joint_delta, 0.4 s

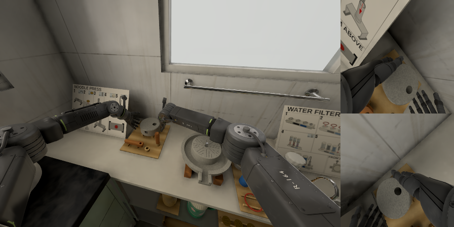R joints 84 0 -93 57 -110 47 -29, 666 152 117, 30 87 -40, 44 -50 -75, 35, tips 58 74 73, 28 117 85, 5 125 89, -18 118 86, -40 99 76. L joints 89 48 -100 71 112 -43 94, 669 220 116, 21 -89 -40, -48 -45 75, 34, tips 58 -74 72, 28 -116 85, 4 -125 90, -19 -118 86, -40 -99 75. Torso joints 617. Base. Camera 143 9 544, 81 7 -58, 8 -100 0

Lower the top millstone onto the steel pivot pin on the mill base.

R488448500432503490484501t500499500i500502498m500499501r500500500l499502498 L497484489520471526545501t500500501i500500500m500500500r500500500l499499498 B500500500
